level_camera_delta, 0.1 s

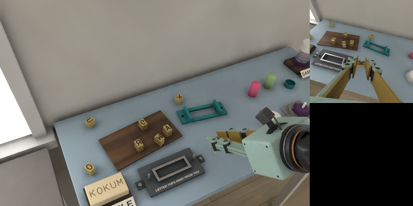R 191 615 446, -38 71 59, 83 -1 56, 25. Camera 717, 2 73 68, 100 -3 0

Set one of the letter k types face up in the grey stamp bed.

R486499497496476502490
